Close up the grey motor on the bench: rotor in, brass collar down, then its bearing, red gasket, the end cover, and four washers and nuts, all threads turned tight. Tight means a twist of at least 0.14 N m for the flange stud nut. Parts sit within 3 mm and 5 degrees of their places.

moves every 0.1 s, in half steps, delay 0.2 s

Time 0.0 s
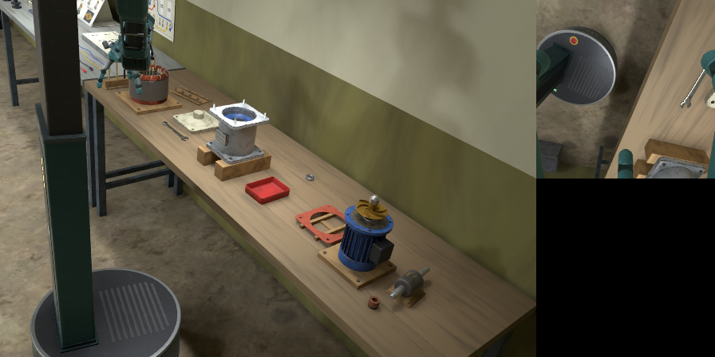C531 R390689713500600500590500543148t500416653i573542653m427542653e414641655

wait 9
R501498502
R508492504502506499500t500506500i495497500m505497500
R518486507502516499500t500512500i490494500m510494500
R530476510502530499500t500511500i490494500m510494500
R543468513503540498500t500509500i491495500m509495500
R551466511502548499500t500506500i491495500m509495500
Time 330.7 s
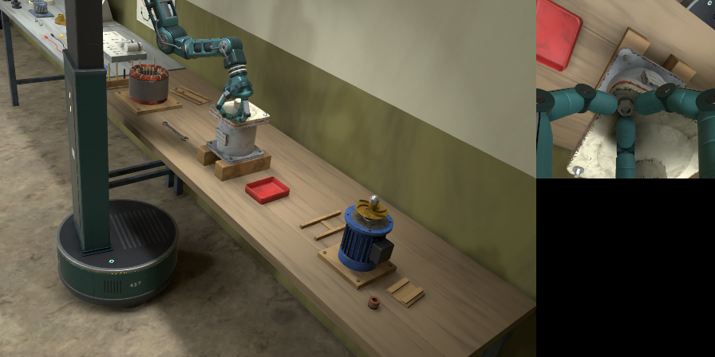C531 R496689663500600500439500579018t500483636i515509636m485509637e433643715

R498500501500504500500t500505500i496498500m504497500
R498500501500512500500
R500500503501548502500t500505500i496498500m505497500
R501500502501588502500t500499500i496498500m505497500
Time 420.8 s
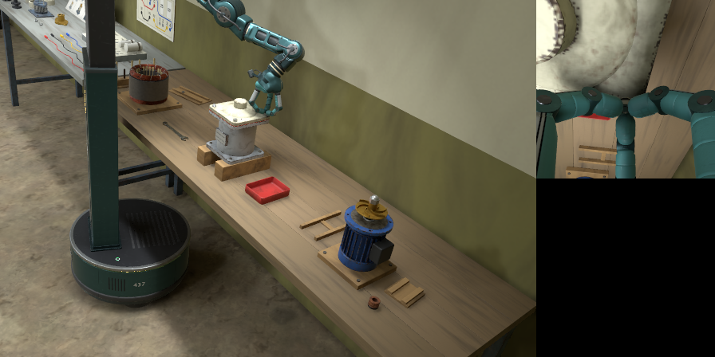C531 R522689683500600500595500531008t500488636i510506636m489506636e481612713

R500502500499460498500t500498500i501501500
R500502500500420500500t500497500i502501500m498501500
R501500502500396500500t500497500i503501500m497502500
R498500501499390498500t500497500i503502500m497502500
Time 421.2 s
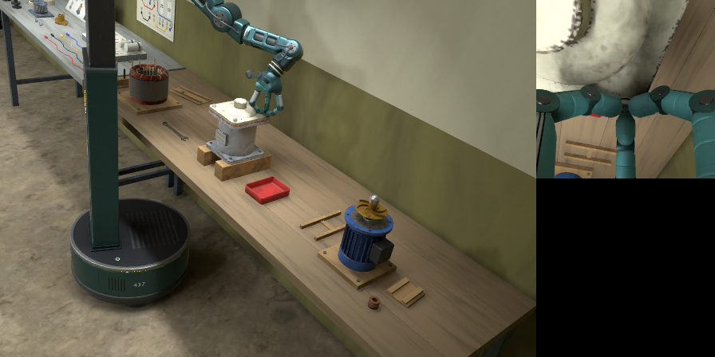C531 R522689683501600500587499550010t500487636i511506636m488507636e478617715

R498500501497388500500
R497500500497388500500
R499500498500390500500
R499500498500390500500
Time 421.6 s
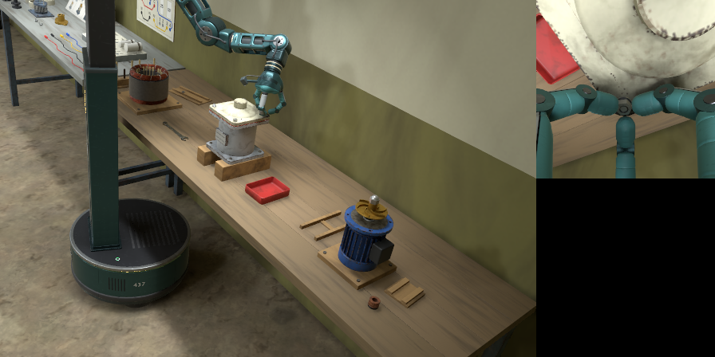C531 R522689684500600500523500597017t500483636i514508636m485508636e466633722

R500500500499390498500
R497500500499392498500
R499500498499422498500i501500501
R500500497499466498500
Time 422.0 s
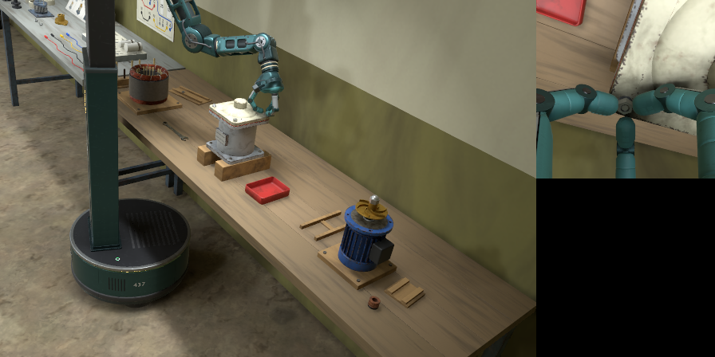C531 R522689684500600500444500583017t500483636i514508636m485509636e454641724

hold
Rt500500501
Rt500501501i499499500m501499500
R498500501t500505501i495497500m504498500
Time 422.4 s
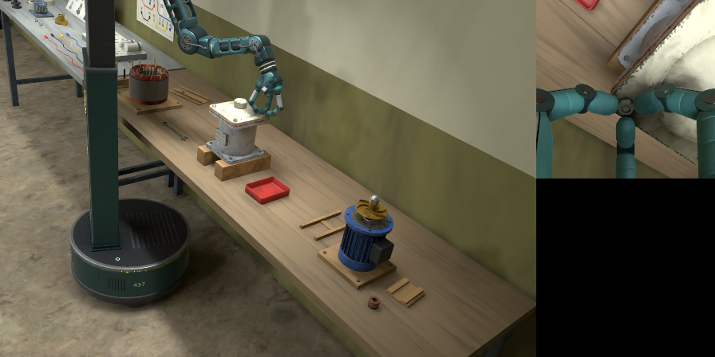C531 R522689683501600500425501566018t500483636i515508637m485509636e450643723

R498500501500506500500t500505500
R498500501501538502500t500505500i495497500m504497500
R498502501501578502500t500500499i499500499m504497500
R500502503500602500500t500500499i500500499m504497500
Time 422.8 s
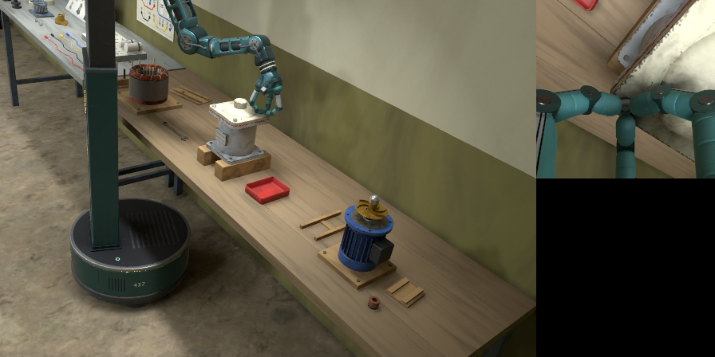C531 R522689683501600500429500570010t500487637i511506637m488507637e450643724

R501504502498610501500t500504497i495497496m504498497
R500504500500612503500
R499502498501612502500m504498496
R500502500501612502500t500506497i494496497m505497496
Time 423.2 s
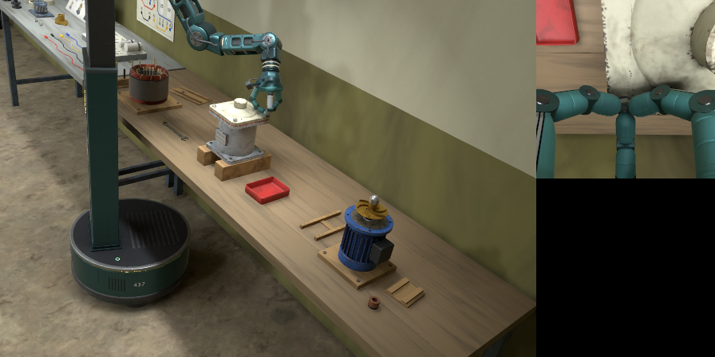C531 R522689683501600500496500600009t500486637i511506636m490506637e458639724

R500502500500612500500i494496496m506496495
R500502500500606500500t500506497i493496496m507496495
R500502500501600502500
R500502500501578502500t500507496i492495495m508495493
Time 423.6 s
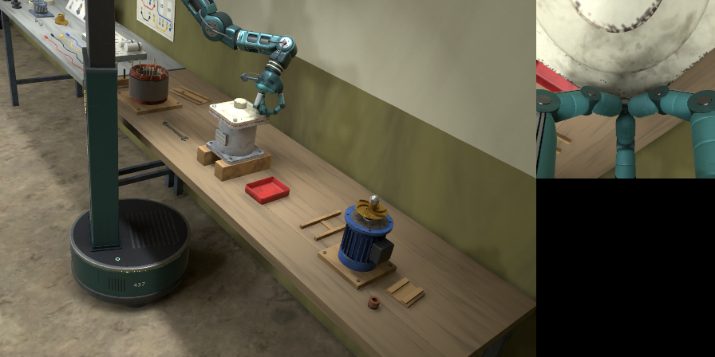C531 R522689683501600500571499570008t500487636i510506636m489506637e471627720

R498502501500540500500i491495494m509494493
R498502501500512500500
Rt500508495i490494493m511494491
hold
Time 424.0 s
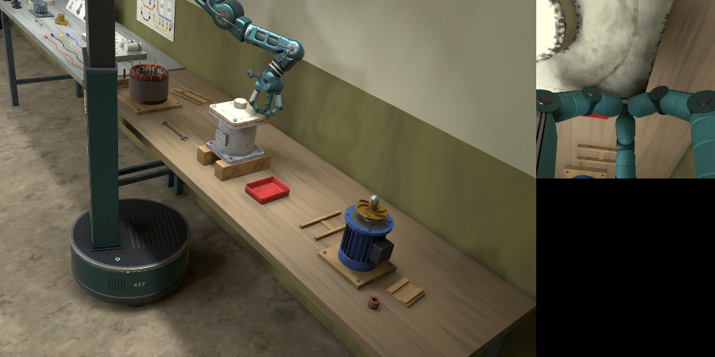C531 R522688683501600500595499531008t500488637i510506637m489506637e480614714

R498502501500498500500t500505497i494496496m507496495
R498502501500496500500t500501500i499500500m501500500
R498502501500476500500t500499500i501500500m499500500
R498502501500436500500t500498500i502501500m498501500
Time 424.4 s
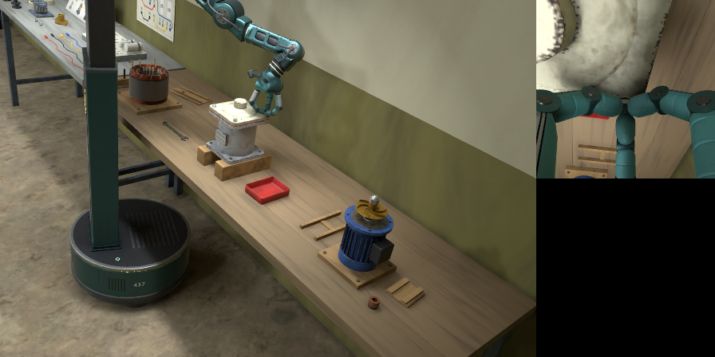C531 R522688683500600500595500531008t500488637i510506637m489506637e480613713

R500504500500404500500t500497500i503501500m498501500
R500502500499390498500t500496500i503502500m497502500
R500500500499388498500t500496500i503502500m496502500
R498500501497388500500t500496500m497501500
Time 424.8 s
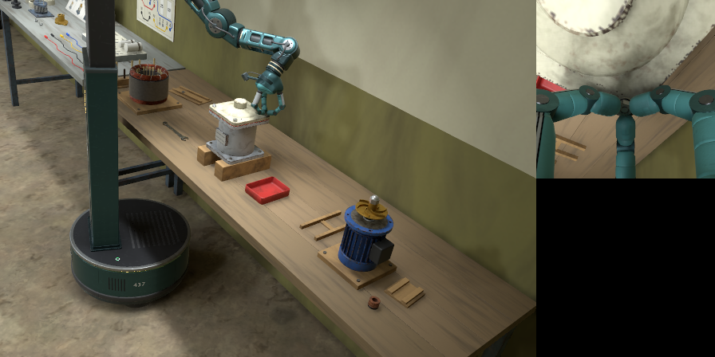C531 R522689683500600501567499574012t500485637i512507637m487507637e474623718

R498500501497390500500t500499500i502501500
R499500498499390498500
R499498498500390500500t500501500
R497500500500388500500
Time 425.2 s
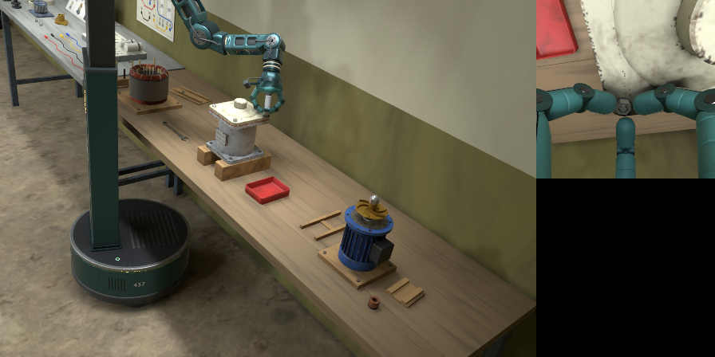C531 R522689684500600501490499600019t500482637i515508637m485509637e460637724

R499500498499406498500
R500500497498450497500
hold
hold
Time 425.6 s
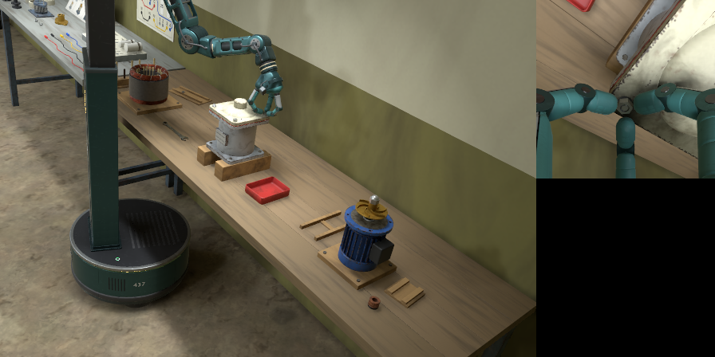C531 R522689683500600500427500568019t500482637i515509637m485509637e451643724

hold
R498500501501502502500t500505500i496498500m504498500
R497500500501512502500i495497500m505497500
R500500500501548502500t500505500
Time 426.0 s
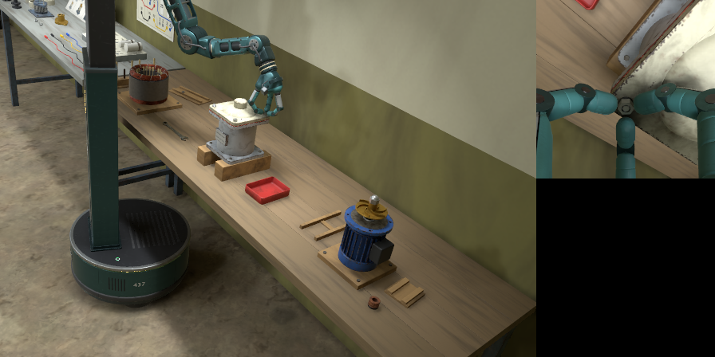C531 R522689683501600500426501567019t500482637i515509637m485509637e450643724

R500502500500588500500t500499500i495497500m505497500
R498502501500608500500t500499500i499500500m505497500
R500502503498612501500t500502498i497498497m503498497
R500502500500612503500t500505497i496498496m505497495
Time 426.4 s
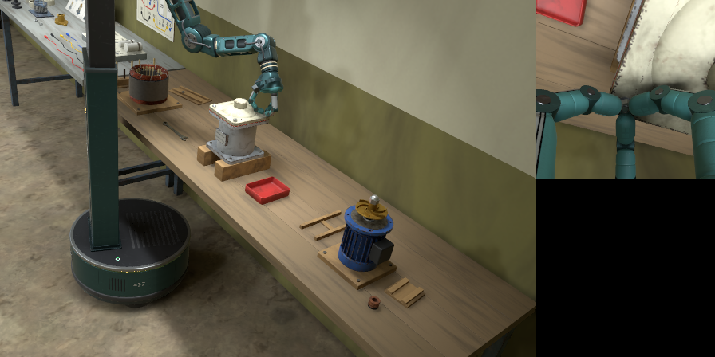C531 R522689683500600501453500588009t500486637i511506637m489506637e453642724

R500504497501610502500
R500502500500610500500
R500502500500610500500i496497498
R500502500500604500500t500505498i495497497m506496495
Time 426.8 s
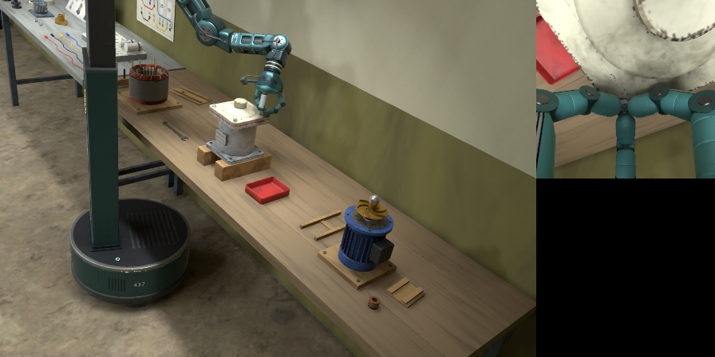C531 R522689683500600500543499590009t500486636i510506636m489506637e466633722

R500502500500598500500i494496497m507495495
R500502500501568502500t500505497i494496496m508495493
R497502500501528502500
R497502500500506500500t500506496i492495494m510494492
